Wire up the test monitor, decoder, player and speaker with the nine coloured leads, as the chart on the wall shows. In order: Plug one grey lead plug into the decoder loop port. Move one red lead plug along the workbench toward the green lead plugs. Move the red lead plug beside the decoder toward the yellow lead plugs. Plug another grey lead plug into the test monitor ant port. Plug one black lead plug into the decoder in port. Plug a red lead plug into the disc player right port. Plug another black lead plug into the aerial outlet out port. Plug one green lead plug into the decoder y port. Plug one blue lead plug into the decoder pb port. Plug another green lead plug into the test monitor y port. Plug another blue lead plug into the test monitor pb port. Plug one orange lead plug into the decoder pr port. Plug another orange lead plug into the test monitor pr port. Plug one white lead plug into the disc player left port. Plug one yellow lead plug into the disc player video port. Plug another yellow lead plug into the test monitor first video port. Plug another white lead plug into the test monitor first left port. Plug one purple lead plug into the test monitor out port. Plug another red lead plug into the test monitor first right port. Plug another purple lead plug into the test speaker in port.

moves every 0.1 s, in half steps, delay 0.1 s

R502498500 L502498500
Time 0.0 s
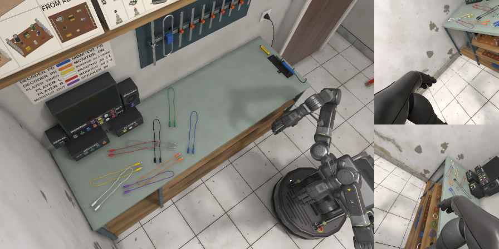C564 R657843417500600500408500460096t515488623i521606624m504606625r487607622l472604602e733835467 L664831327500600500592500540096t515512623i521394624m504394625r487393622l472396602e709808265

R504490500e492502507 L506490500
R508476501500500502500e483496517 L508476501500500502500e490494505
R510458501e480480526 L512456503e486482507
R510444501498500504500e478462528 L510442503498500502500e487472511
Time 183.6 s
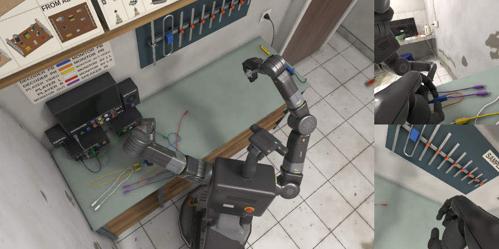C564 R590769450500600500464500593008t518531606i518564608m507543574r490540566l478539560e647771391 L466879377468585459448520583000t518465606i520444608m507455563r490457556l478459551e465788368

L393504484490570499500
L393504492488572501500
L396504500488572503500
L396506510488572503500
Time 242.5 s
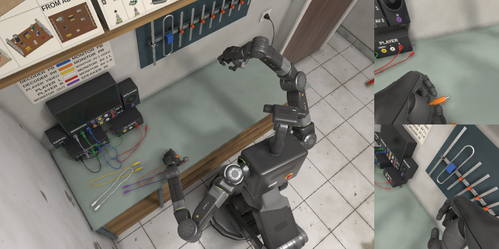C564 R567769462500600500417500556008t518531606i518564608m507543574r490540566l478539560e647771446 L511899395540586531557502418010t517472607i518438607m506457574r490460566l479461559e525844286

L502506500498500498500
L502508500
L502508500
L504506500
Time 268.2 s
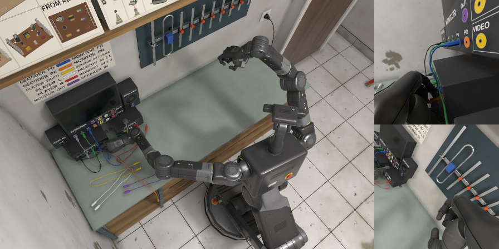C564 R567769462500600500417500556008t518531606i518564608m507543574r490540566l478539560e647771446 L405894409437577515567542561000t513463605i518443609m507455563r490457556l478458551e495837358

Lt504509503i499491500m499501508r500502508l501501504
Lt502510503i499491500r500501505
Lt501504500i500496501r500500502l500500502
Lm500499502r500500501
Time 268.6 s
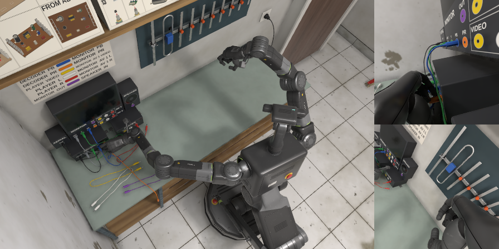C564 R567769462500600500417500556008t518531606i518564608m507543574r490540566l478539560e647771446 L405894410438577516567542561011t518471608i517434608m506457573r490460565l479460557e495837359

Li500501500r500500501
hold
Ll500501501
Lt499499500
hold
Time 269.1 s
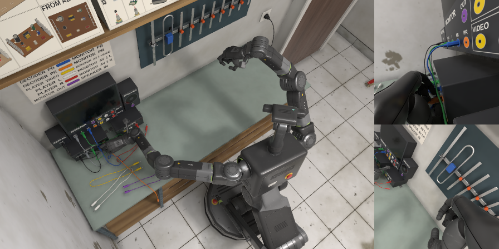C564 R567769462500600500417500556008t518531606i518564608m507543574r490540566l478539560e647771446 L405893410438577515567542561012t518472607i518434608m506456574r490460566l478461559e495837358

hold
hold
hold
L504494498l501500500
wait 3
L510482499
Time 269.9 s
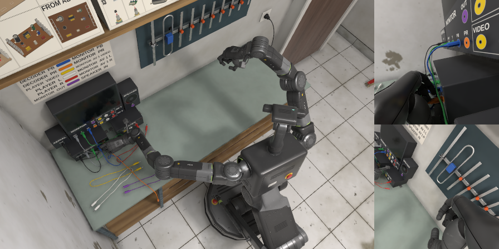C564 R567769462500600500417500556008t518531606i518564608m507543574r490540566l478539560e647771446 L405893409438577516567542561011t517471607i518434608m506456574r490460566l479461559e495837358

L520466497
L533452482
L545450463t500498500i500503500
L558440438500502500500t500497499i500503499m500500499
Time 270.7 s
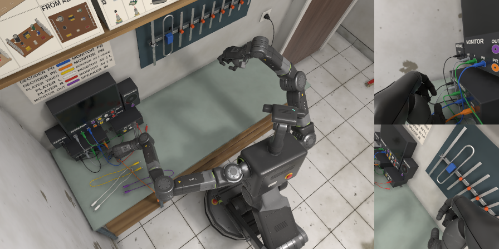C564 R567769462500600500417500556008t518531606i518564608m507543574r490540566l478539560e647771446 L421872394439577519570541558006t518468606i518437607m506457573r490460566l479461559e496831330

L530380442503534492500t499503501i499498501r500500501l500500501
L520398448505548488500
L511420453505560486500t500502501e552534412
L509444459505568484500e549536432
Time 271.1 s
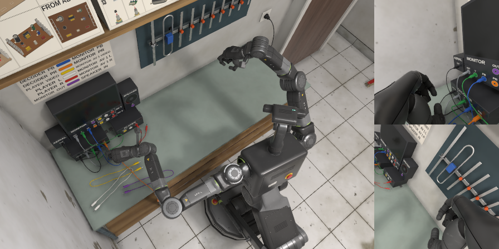C564 R567769462500600500417500556008t518531606i518564608m507543574r490540566l478539560e647771446 L426851383452580535586534539008t517469606i518437607m506457574r490460566l479461560e505833308

L509462463505574482500e537532451
L515478461503576482500e528524466
L521492454501576482500
L526506446497576482500
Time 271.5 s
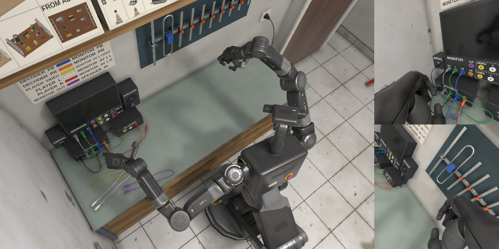C564 R567769462500600500417500556008t518531606i518564608m507543574r490540566l478539560e647771446 L430845377484584552597522494008t517470606i518437607m506457574r490460566l479461560e512839298

L531518438495576482500
L535536427491578483500
L536554423489576485500
L535574425489570487500e484496523
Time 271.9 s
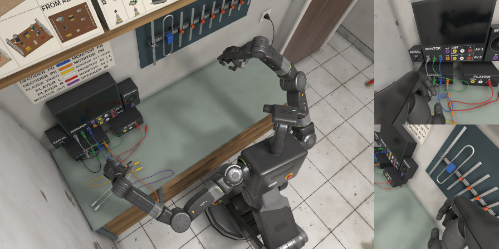C564 R567769462500600500417500556008t518531606i518564608m507543574r490540566l478539560e647771446 L436851364520586547584509447008t517470606i518437607m506457574r490460566l479461560e513840297

L531584436489558491500e482500523
L521574452492542495500
L514554471494528496500
L509528485
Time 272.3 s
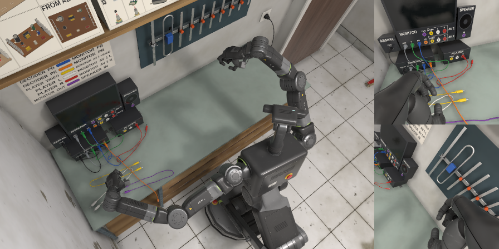C564 R566769462500600500417500556008t518531606i518564608m507543574r490540566l478539560e647771446 L442866352539586532561502420008t517470606i518437607m506457574r490460566l479461560e510840300

L506510494
hold
hold
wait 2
L518502499498512504500
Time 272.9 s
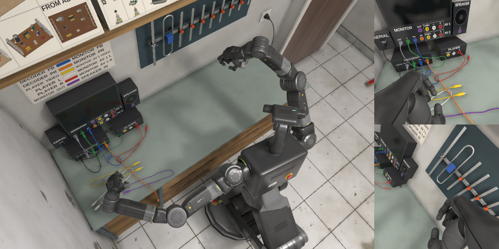C564 R567769462500600500417500556008t518531606i518564608m507543574r490540566l478539560e647771446 L442869350541586529558500418008t517470606i518437607m506457574r490460566l479461560e510839301

L538510497496526506500
L564524495493544511500
L580534492493556515500
L592544491493566519500
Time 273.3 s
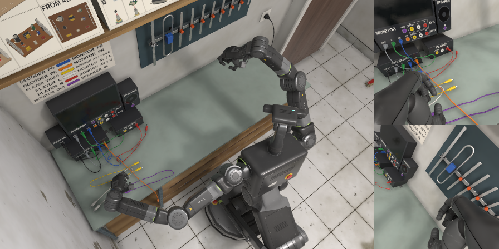C564 R567769462500600500417500556008t518531606i518564608m507543574r490540566l478539560e647771446 L450872350541589518540500408008t517470606i518437607m506457574r490460566l479461560e511840300

L596550491495568520500
L590558493497564518500e528524474
L576562492501554514500e525528480
L552560496501538510500
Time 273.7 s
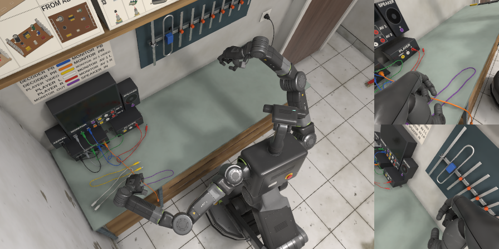C564 R567769462500600500417500556008t518531606i518564608m507543574r490540566l478539560e647771446 L467883347533595499498499400008t517470606i518437607m506457574r490460566l479461560e517844294

L530550498500520506500
L514530499500508502500
hold
hold
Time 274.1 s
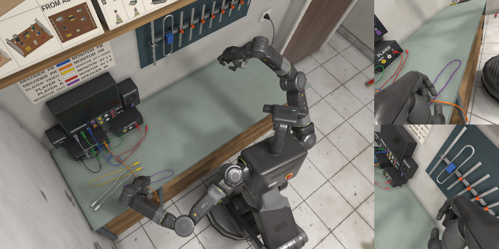C564 R567769462500600500417500556008t518531606i518564608m507543574r490540566l478539560e647771446 L472892347529596495484499401008t517470606i518437607m506457574r490460566l479461560e520847291

hold
L514514497
L524530496
L528538494
L520532497
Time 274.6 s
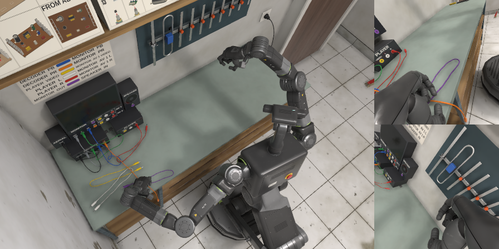C564 R567769462500600500417500556008t518531606i518564608m507543574r490540566l478539560e647771446 L474895346529596495484499401008t517470606i518437607m506457574r490460566l479461560e521848290

L512528497
L506522498
L504512500
L502504500
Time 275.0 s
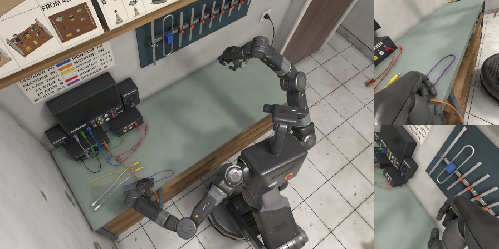C564 R567769462500600500417500556008t518531606i518564608m507543574r490540566l478539560e647771446 L477901346529596495484499401008t517470606i518437607m506457574r490460566l479461560e523849289

L502500500
Lt500498501i500502501
Lt500495501i501504501
Li501505500
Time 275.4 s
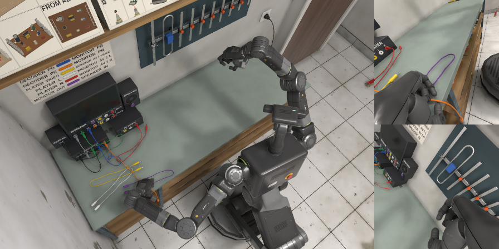C564 R567769462500600500417500556008t518531606i518564608m507543574r490540566l478539560e647771446 L477902346529596495484500401007t518469606i518438608m506457574r490460566l479461560e523849289

Li501505500
Li500505500
Lt499499500i500505500
Lt499498500i500505500
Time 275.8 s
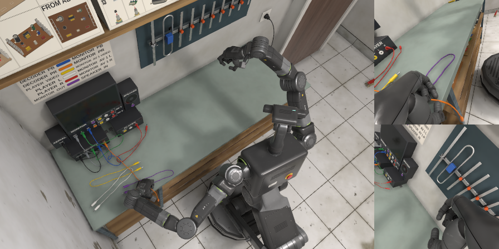C564 R567769462500600500417500556008t518531606i518564608m507543574r490540566l478539560e646771446 L477902346529596495484500401000t518465606i519444608m506457574r490460566l479461560e523849289

Lt500497500i501505500
Lt500497500
Lt500497500i501505499
Lt499496500i500505499
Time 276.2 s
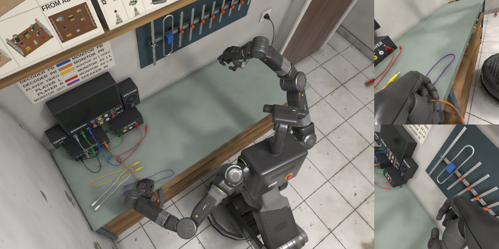C564 R567769462500600500417500556008t518531606i518564608m507543574r490540566l478539560e646771446 L477902346529596495484500401000t518463606i520448608m506457574r490460566l479461560e523849289

Lt499500500i500501500
Lt500495498i501505497m500500499r500500499l500500499
Lt501490495i502509494m500500497r500500497l501500497
L502498500t501487493i502512492
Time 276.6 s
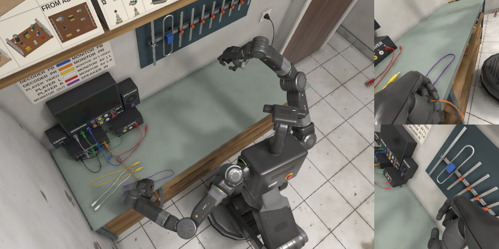C564 R567769462500600500417500556008t518531606i518564608m507543574r490540566l478539560e646771446 L477902346529596495484500401000t518463606i520449608m506457574r490460566l479461559e523849289

L502482500i502511492m500500497r500500497l501499497
L500462502502500500500m500500497r500500497l501500497
L498444506502498500500t501489494i502509493m500500497r500500497l500500498e498500502
L497436508502496500500t500493497i501506496m500500497r500500497l500500498
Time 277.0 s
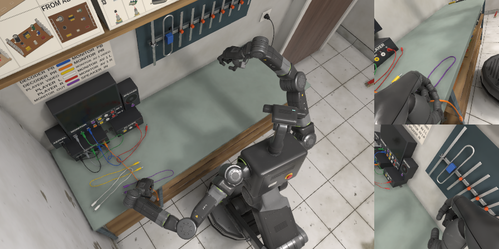C564 R567769462500600500417500556008t518531606i518564608m507543574r490540566l478539560e646771446 L477898346529596496484500401000t518462606i519450608m506456570r490460562l479461555e523849289

L493428513500492500500t500494497m500500497r500500497l500500498
L489420517500488500500m500500497l500499498
L486414521500484500500i501506496m500500497r500499498l500499498
L484412523500482500500m500500497
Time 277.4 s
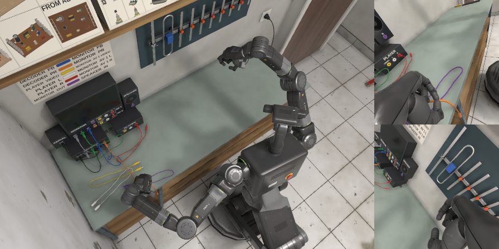C564 R567769462500600500417500556008t518531606i518564608m507543574r490540566l478539560e647771446 L474884349529596498491501400000t518462606i519450608m506456566r490460558l479460553e522847289

L484410527500482500500m500499498r500499499l500499499
L486414531500482500500m500499498r500499499l500499499e477488520
L491420543500478498500
L494430555500476498500r499499499l500499499
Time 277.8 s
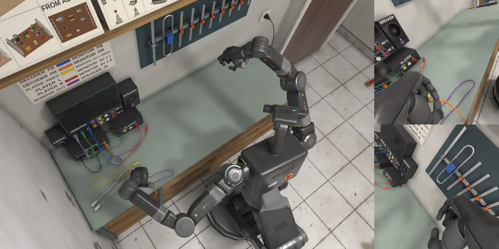C564 R567769462500600500417500556008t518531606i518564608m507543574r490540566l478539560e647771446 L471867355529596502503501400000t518462606i519450608m506455563r490459557l478459551e518844292

L501444566500474498500r499499499
L505456574500474498500r499499499
L510472579502472498500r500498499
L512482583502474498500
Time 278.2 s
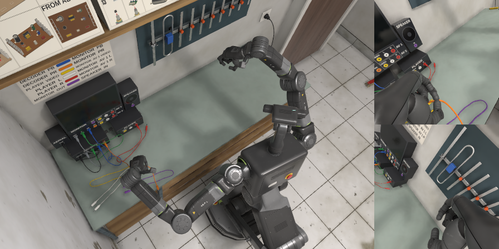C564 R567769462500600500417500556008t518531606i518564608m507543574r490540566l478539560e647771446 L471857368530595506521500402000t518462606i519450608m506455563r490458556l478458551e515841295

L516492583502474498500r500499500
L516494583502476498500
L516496583502474498500
L516494585502474500500e482488525
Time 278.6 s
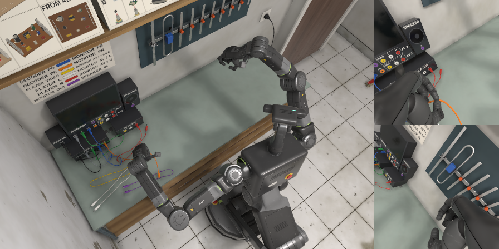C564 R567769462500600500417500556008t518531606i518564608m507543574r490540566l478539560e647771446 L473856385530595512537500407000t518462606i519450608m506455563r490457556l478458551e512838298

L518496585502474500500e478488528
L516496581502476498500e476486532
L513494569502478498500
L512494555502482500500
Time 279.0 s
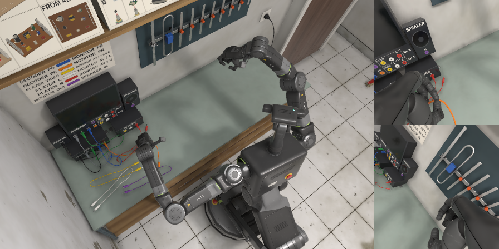C564 R567769462500600500417500556008t518531606i518564608m507543574r490540566l478539560e646772446 L476855401529594518552500415000t518462606i519450608m506455563r490457556l478458551e507835304

L508496531
L505498512502496500500
hold
hold
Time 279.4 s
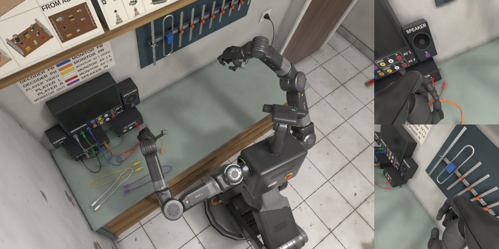C564 R567769462500600500417500556008t518531606i518564608m507543574r490540566l478539560e646772446 L477855407528594520557501418000t518462606i519450608m506455563r490457556l478458551e505833308

hold
hold
L492484501500498500500
L480476501500496500500
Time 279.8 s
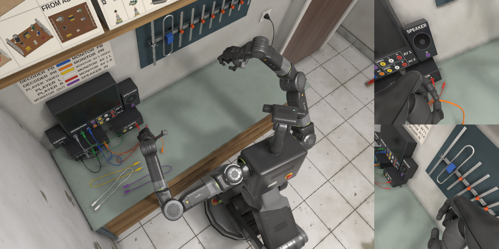C564 R567769462500600500417500556008t518531606i518564608m507543574r490540566l478539560e646772446 L476855407528594521558501418000t518462606i519450608m506455563r490457556l478458551e505833308

L470474500500494500500
L468486496
L467500490
L469514486500498502500
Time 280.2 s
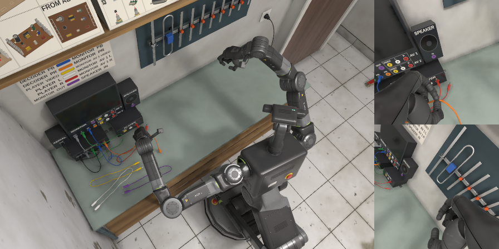C564 R567769462500600500417500556008t518531606i518564608m507543574r490540566l478539560e646772446 L471852407528594521560500420000t518462606i519450608m506455563r490457556l478458551e504832310

L471522484
L471524482
L473526482
L470530480
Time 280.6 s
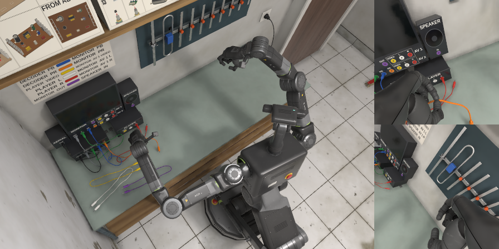C564 R567769462500600500417500556008t518531606i518564608m507543574r490540566l478539560e646772446 L464857404527594522561501420000t518462606i519450608m506455563r490457556l478458551e504833309

L468536478
L466540476
L466542476
L468544476
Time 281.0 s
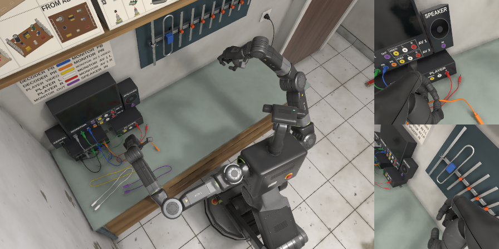C564 R567769462500600500417500556008t518531606i518564608m507543574r490540566l478539560e646772446 L458864400527594522561501420000t518462606i519450608m506455563r490457556l478458551e505833308

L468544474500500500500
L468544474
L468544476
L472544480
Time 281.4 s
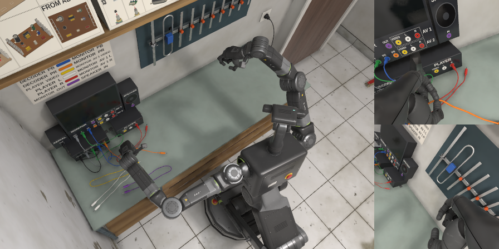C564 R567769462500600500417500556008t518531606i518564608m507543574r490540566l478539560e646772446 L451874395528594521561500420000t518462606i519450608m506455563r490457556l478458551e505833308

L474544478
L474542478
L474544478
L474544480
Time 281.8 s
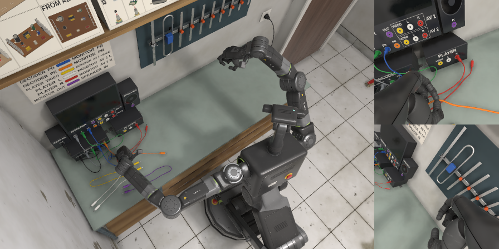C564 R567769462500600500417500556008t518531606i518564608m507543574r490540566l478539560e646772446 L445883391527594521560500420000t518462606i519450608m506455563r490457556l478458551e504833310

L476542480
L479534484
L487518489
L498504496
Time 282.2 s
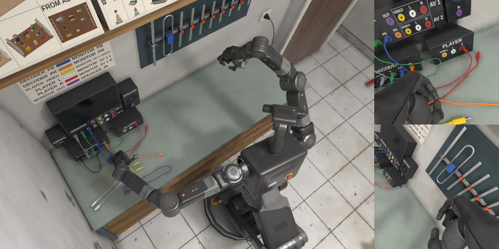C564 R566769462500600500417500556008t518531606i518564608m507543574r490540566l478539560e647772446 L440891388527594521560500420000t518462606i519450608m506455563r490457556l478458551e502833313

hold
hold
hold
hold
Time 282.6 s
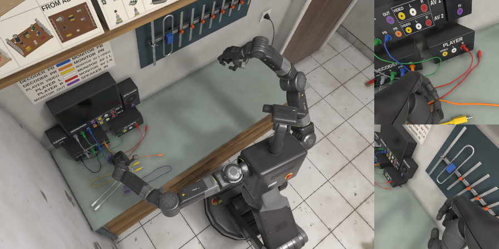C564 R567769462500600500417500556008t518531606i518564608m507543574r490540566l478539560e647772446 L440891387527594521561501420000t518462606i519450608m506455563r490457556l478458551e502833313

hold
hold
hold
hold
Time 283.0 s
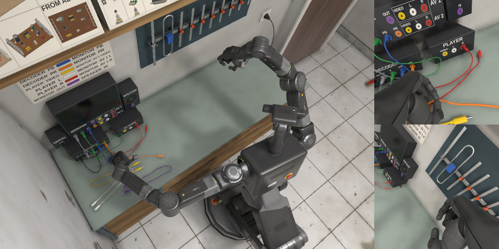C564 R567769462500600500417500556008t518531606i518564608m507543574r490540566l478539560e646772446 L440891387527594521561501420000t518462606i519450608m506455563r490457556l478458551e502833313

hold
hold
hold
hold
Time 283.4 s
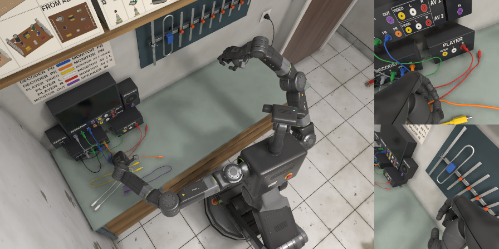C564 R567769462500600500417500556008t518531606i518564608m507543574r490540566l478539560e646772446 L440891388527594521561501420000t518462606i519450608m506455563r490457556l478458551e502833313

hold
hold
hold
hold
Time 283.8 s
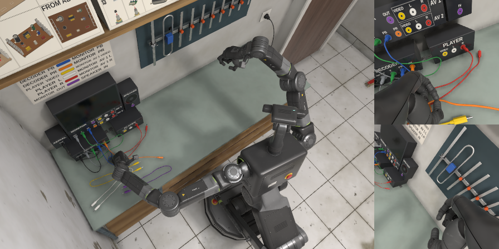C564 R567769462500600500417500556008t518531606i518564608m507543574r490540566l478539560e646772446 L440891387527594521561501420000t518462606i519450608m506455563r490457556l478458551e502833313

hold
hold
hold
hold
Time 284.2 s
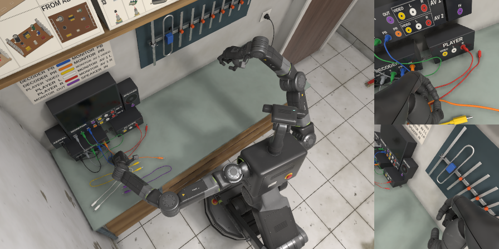C564 R567769462500600500417500556008t518531606i518564608m507543574r490540566l478539560e646772446 L440891387527594521561501420000t518462606i519450608m506455563r490457556l478458551e502833313

hold
hold
hold
hold
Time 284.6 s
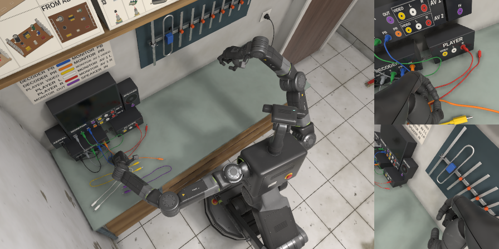C564 R567769462500600500417500556008t518531606i518564608m507543574r490540566l478539560e646772446 L440891387527594521561501420000t518462606i519450608m506455563r490457556l478458551e502833313

hold
hold
hold
hold
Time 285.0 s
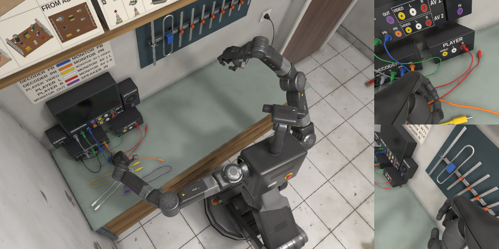C564 R567769462500600500417500556008t518531606i518564608m507543574r490540566l478539560e646772446 L440891388527594521561501420000t518462606i519450608m506455563r490457556l478458551e502833313

hold
hold
hold
hold
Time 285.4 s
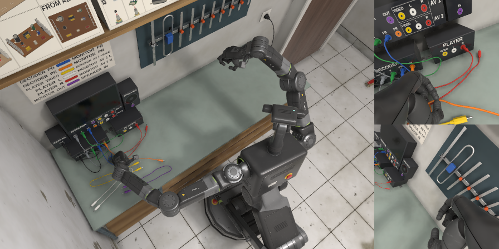C564 R567769462500600500417500556008t518531606i518564608m507543574r490540566l478539560e646772446 L440891388527594521561501420000t518462606i519450608m506455563r490457556l478458551e502833313

hold
hold
hold
hold
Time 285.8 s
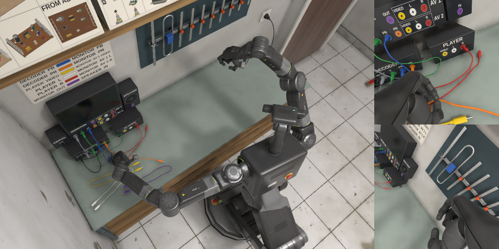C564 R567769462500600500417500556008t518531606i518564608m507543574r490540566l478539560e646772446 L440891387527594521561501420000t518462606i519450608m506455563r490457556l478458551e502833313

hold
hold
hold
hold
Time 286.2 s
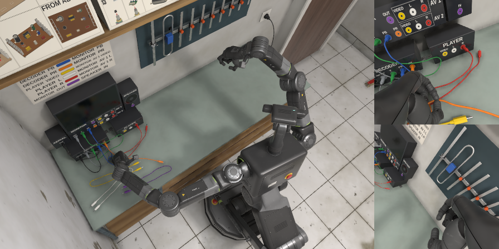C564 R567769462500600500417500556008t518531606i518564608m507543574r490540566l478539560e646772446 L440891387527594521561501420000t518462606i519450608m506455563r490457556l478458551e502833313

hold
hold
hold
hold
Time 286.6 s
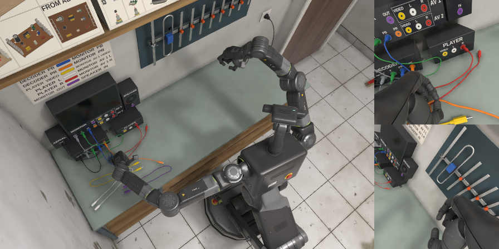C564 R567769462500600500417500556008t518531606i518564608m507543574r490540566l478539560e646772446 L440891387527594521561501420000t518462606i519450608m506455563r490457556l478458551e502833313

hold
hold
hold
hold
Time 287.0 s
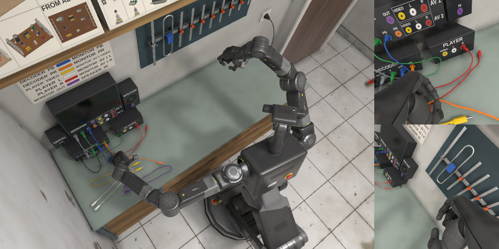C564 R567769462500600500417500556008t518531606i518564608m507543574r490540566l478539560e646772446 L440891387527594521561501420000t518462606i519450608m506455563r490457556l478458551e502833313

hold
hold
hold
hold
